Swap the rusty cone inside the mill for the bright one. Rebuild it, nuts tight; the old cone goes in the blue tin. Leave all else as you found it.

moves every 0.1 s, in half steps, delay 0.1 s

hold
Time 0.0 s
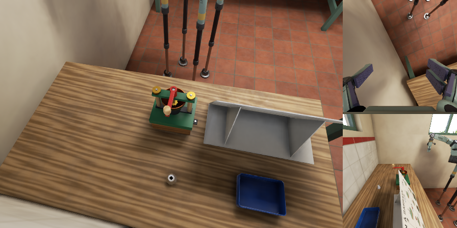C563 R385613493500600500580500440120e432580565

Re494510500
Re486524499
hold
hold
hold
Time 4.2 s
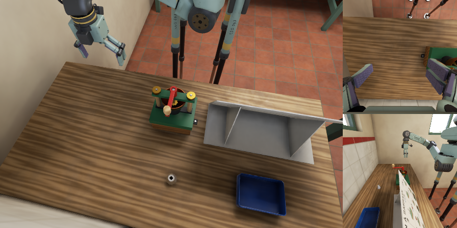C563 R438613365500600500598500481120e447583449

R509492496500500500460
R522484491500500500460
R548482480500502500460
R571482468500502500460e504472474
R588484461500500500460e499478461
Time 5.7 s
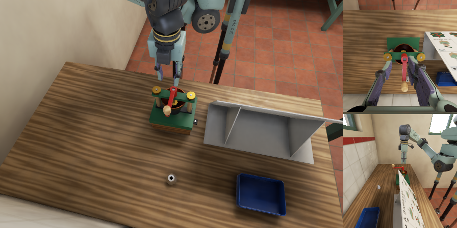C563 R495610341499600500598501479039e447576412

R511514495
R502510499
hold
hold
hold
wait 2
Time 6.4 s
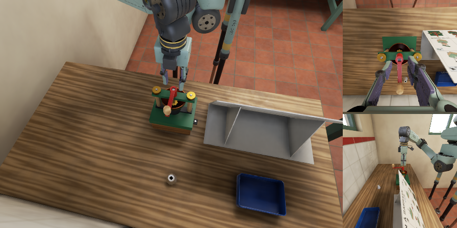C563 R496612340500600500597500478039e447576411

hold
R498500501
hold
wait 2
R500512500500498500500
R501526502
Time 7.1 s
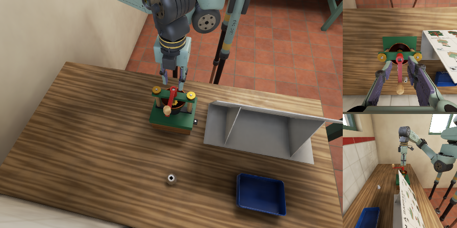C563 R496613340500600500598500478039e446577411

R499536503500498500500
R498538501
R498538501500498500500
R500536500
R500528500
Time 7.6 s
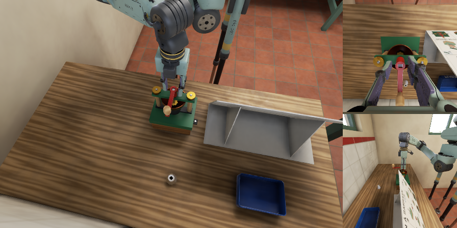C563 R496623340500600500598500480039e444582411

R500520500e497504503
R501512502
hold
hold
R499498498499500498477
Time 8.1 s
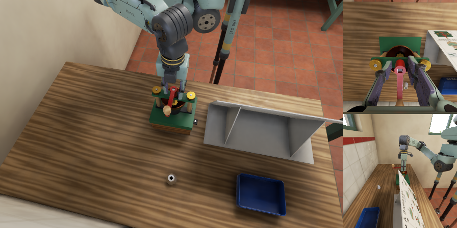C563 R496626340500600500598500480039e444583412

hold
R500500500
hold
hold
hold
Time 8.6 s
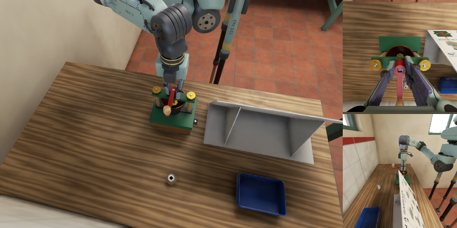C563 R496626340500600500598499480023e443584412

hold
hold
R500486500
R500468500
R500450500
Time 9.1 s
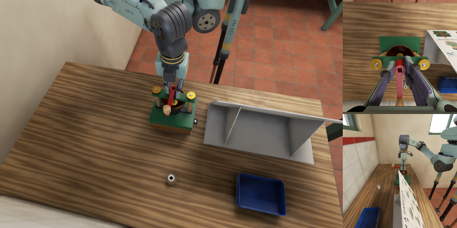C563 R496622340501600500598499480022e444582412

R498442501
R494446500503500501500e513472499
R484462502504500500500e510480502
R457486505506500500500e497502514
R428510510508500499500e485524526
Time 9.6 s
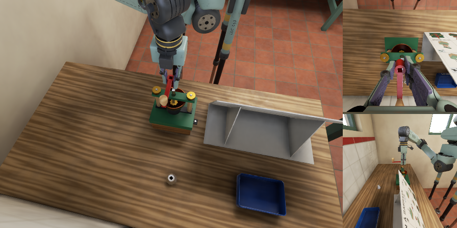C563 R491611341501600502598500480022e446578413

R410530514508500499500e482530536
R406540513508500499500e492508549
R408546512506500500500e495508545
R406550513506500500500e491520536
R408554512506500500500e497508534
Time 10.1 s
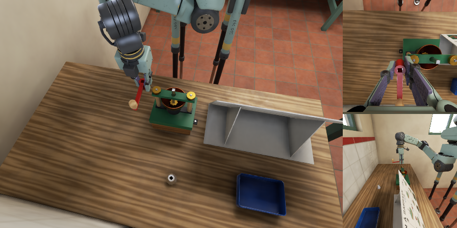C563 R466622345503599510598499480022e443584423

R410556514506500500500e498504527
R414558512506500500500e492520518
R414562512507500501500e489532511
R418566510507500501500e495518509
R421566509504500500500e499506503
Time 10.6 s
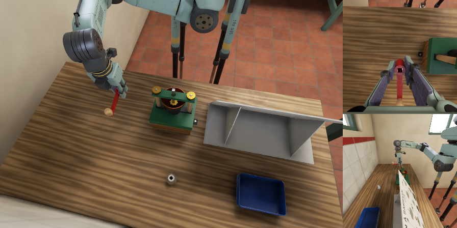C563 R442639348505598518598499480022e441588427

R424568510504500500500e495516498
R426574509506500500500e491534493
R436578507506498500500e490538487
R448578506507498501500
R465570504505500502500
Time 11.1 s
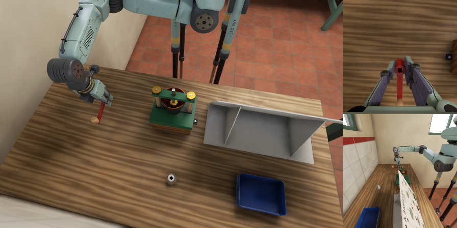C563 R423660351506597524598499480022e439597424

R478558500503500501500
R491542499
R497524499501500502500
R500510500
R500502500500500500500
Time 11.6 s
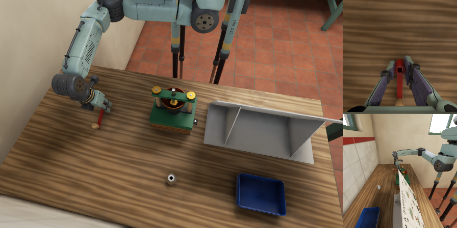C563 R420670351506596526598500480022e438603423

hold
hold
R500504500
R499508498
R499510498
R500508500e500494496
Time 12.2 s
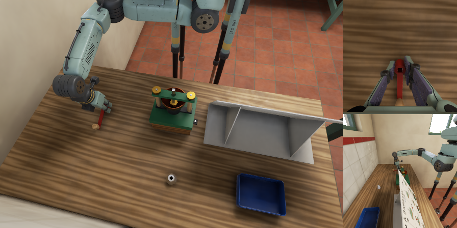C563 R420671351506596526598499480022e438604423

Re501494502
R500500500500498500517
hold
hold
hold
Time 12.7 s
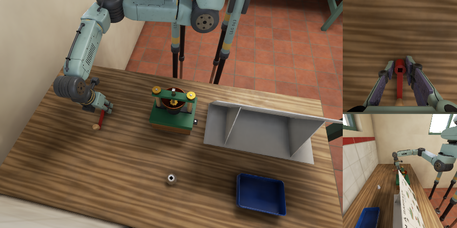C563 R420672351506596526598499481037e438603422

hold
hold
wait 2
R500486500
R500470500
R500454500500502500500
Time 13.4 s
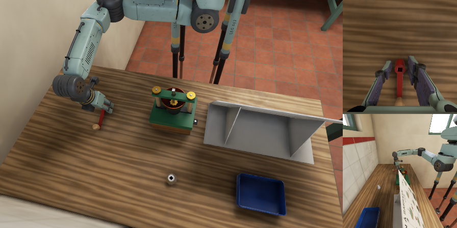C563 R420669351506596526598499481039e438601423

R502442499500506500500
R508442499497516499500e507466506
R516446498496528500505e506468510
R525452498494534502500
R533452495494534502500
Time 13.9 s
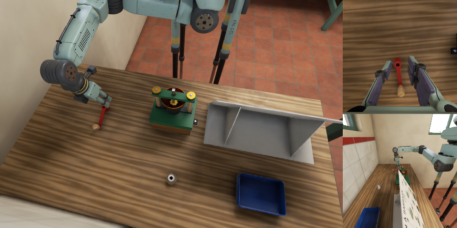C563 R424654351509597521593499462044e439594425

R537454495496534502500
R543454493496536502500
R545456494494534502500e510468518
R550456494495534504500
R552458494497536503500
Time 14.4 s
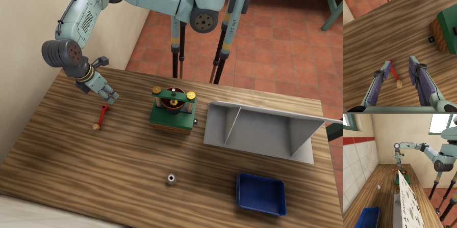C563 R436641349512598513576500435044e442586430

R553460491496536502500
R553462493494534502500
R554464495497534503500e510478513
R553464493497536503500e507488506
R555464492497536503500e501500502
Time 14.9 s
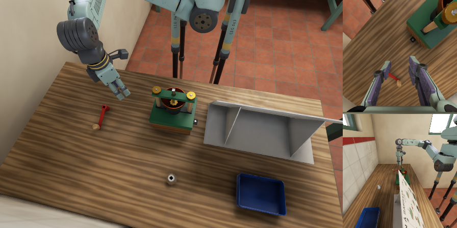C563 R451631347511599506550500413044e445580433

R558466493498534505500e499502498
R558468493498534505500e504490494
R555472492500534504500e502492490
R555474492500534504500e501494487
R555476492500536504500e499500481
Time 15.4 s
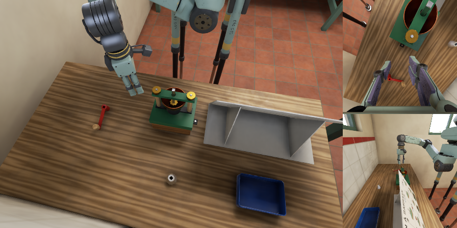C563 R466622345506600501519500402044e445578432

R555478492500536504500e500496480
R553484493500534504500e502494478
R548492495500534504500e499498477
R538504497500536504500e495508478
R526516496502532504500e493516477
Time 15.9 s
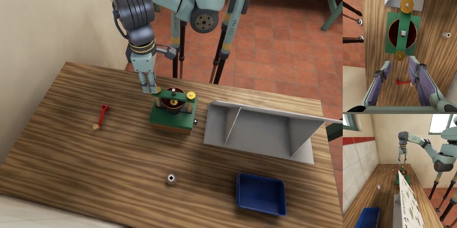C563 R480619344501600499485499401044e445578425

R514528496501518502500e492518486
R504536500
R500530500
R500522500500500500500
hold
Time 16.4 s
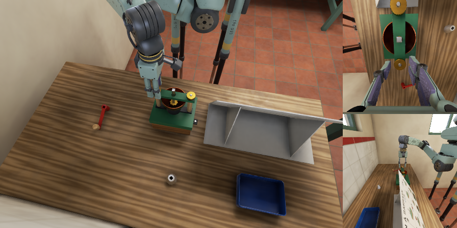C563 R481627343500600500477500403044e443582424

hold
R500500500500500500475
hold
R500500500
hold
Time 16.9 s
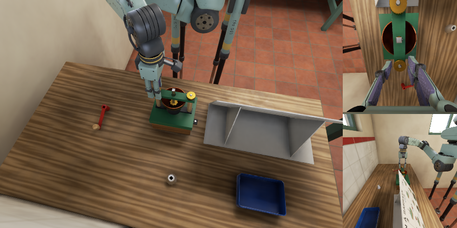C563 R482627343500600500477500403033e443582424

hold
hold
hold
hold
hold
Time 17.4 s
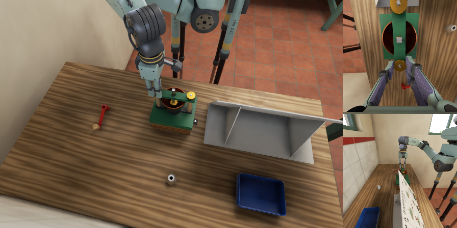C563 R482627343500600500477500403028e443582424

hold
R499500498500456500500
R499500498500412500500
R499500498500396500500e492526490
R499500498500396500500e497510497
R499500498500396500500e501496502
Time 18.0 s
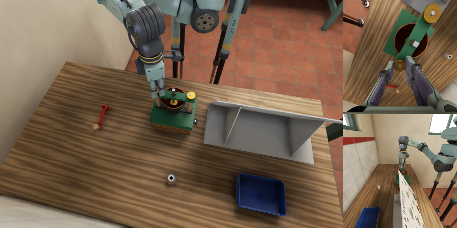C563 R481627343500600500547500412028e441588421

R499500498500396500500e501496502
R499500498500394500500e501496502
R499500498500392500500e498506496
R499500498500392500500e499502498
R501500497500396500500e502494499
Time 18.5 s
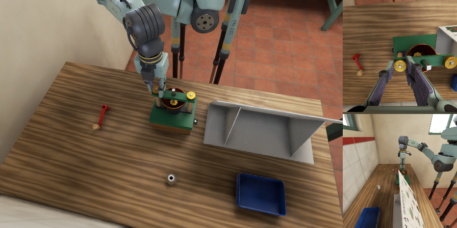C563 R481627343500600500600500492028e441588421

R501500497500396500500e499500498
R501500497500396500500e501494502
R501500497500394500500e498504496
R502500499500394500500e500500500
R502500499500394500500e500500500
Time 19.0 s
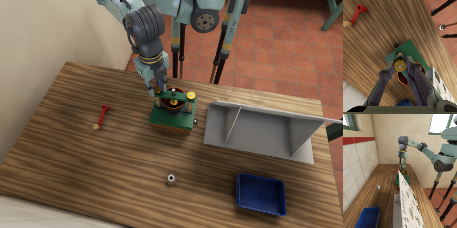C563 R481627343500600500561500580028e441587421

R502500499500396500500e501496502
R502500499500396500500e502494504
R502500499500396500500e499502498
R502500499500396500500e499502498
R502500499500396500500e499502498
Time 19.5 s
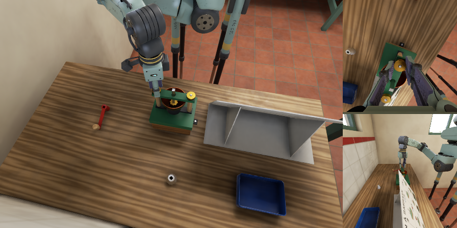C563 R481627343500600500466500594028e441587421

R501500502500396500500e502496504
R501500502500396500500e501498502
R501500502500394500500e501498502
R501500502500396500500e496514495
R500500500500398500500e499504498
